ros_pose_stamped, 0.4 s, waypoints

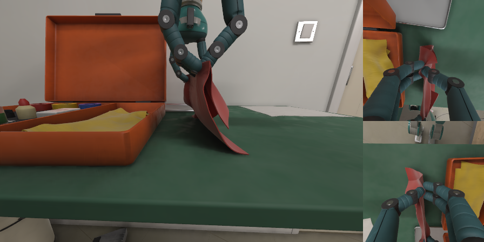R 361 30 1014, 0 0 -100, -22 97 0, 0, tips 0 -7 143, 12 7 144, -12 6 145. L 529 70 1014, 0 0 -100, 22 -98 0, 0, tips 0 4 142, 12 -6 145, -12 -7 144. Base. Head 12 14. Camera 190 19 980, 95 19 -25, 20 -98 0
right_pose: {position: {x: 0.3606, y: 0.0296, z: 1.0141}, orientation: {x: -0.112, y: 0.994, z: -0.001, w: 0.001}}
right_gripper: {position: 0.0000}
right_thumb: {thumb_x: 0.0000, thumb_y: -0.0069, thumb_z: 0.1430}
right_index: {index_x: 0.0115, index_y: 0.0069, index_z: 0.1442}
right_middle: {middle_x: -0.0115, middle_y: 0.0064, middle_z: 0.1453}
left_pose: {position: {x: 0.5289, y: 0.0700, z: 1.0141}, orientation: {x: -0.994, y: -0.111, z: -0.001, w: 0.002}}
left_gripper: {position: 0.0000}
left_thumb: {thumb_x: 0.0000, thumb_y: 0.0043, thumb_z: 0.1422}
left_index: {index_x: 0.0115, index_y: -0.0064, index_z: 0.1448}
left_middle: {middle_x: -0.0115, middle_y: -0.0075, middle_z: 0.1444}
base: {forward: 0.0000, left: 0.0000, turn_left: 0.000}
head: {pan: 0.202, tilt: 0.248}

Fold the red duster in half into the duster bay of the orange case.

right_pose: {position: {x: 0.3508, y: 0.0649, z: 1.0020}, orientation: {x: -0.111, y: 0.994, z: 0.001, w: 0.002}}
right_gripper: {position: 0.0003}
right_thumb: {thumb_x: 0.0000, thumb_y: 0.0128, thumb_z: 0.1312}
right_index: {index_x: 0.0115, index_y: -0.0055, index_z: 0.1378}
right_middle: {middle_x: -0.0115, middle_y: -0.0113, middle_z: 0.1371}
left_pose: {position: {x: 0.5206, y: 0.1034, z: 1.0022}, orientation: {x: -0.994, y: -0.110, z: 0.000, w: 0.002}}
left_gripper: {position: 0.0002}
left_thumb: {thumb_x: 0.0000, thumb_y: -0.0138, thumb_z: 0.1311}
left_index: {index_x: 0.0115, index_y: 0.0103, index_z: 0.1366}
left_middle: {middle_x: -0.0115, middle_y: 0.0056, middle_z: 0.1381}
base: {forward: 0.0000, left: -0.0002, turn_left: 0.000}
